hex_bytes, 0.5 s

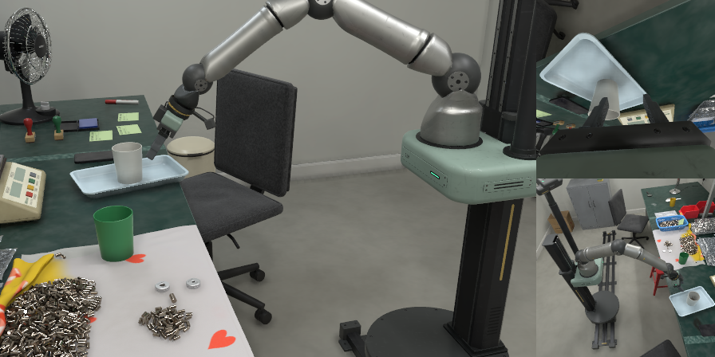R -299 525 1490, -55 83 0, 0 0 -100, 62. Base. Camera 638, 0 38 93, 100 0 0

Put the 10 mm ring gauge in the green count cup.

9F3D8573A6EF83F628A85800800800
